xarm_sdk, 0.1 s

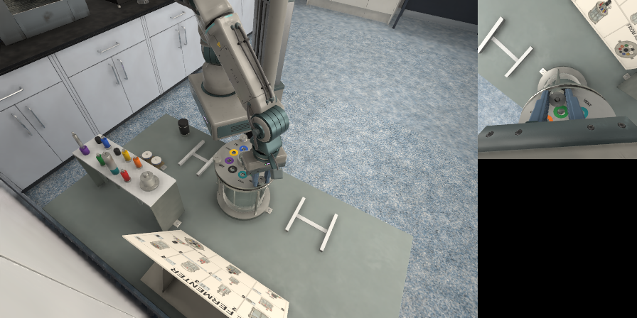R 109 498 238, 0 2 -100, 100 -7 -1, 27. Base. Camera 343 852 840, -26 -58 -77, -93 38 3
arm.set_servo_cartesian([109.4, 498.1, 238.1, -179.7, -0.8, 86.1])
arm.set_gripper_position(206)
base.move(0.0, 0.0, 0.0)

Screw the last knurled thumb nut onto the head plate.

arm.set_servo_cartesian([110.3, 498.0, 237.9, -179.7, -0.8, 63.6])
arm.set_gripper_position(160)
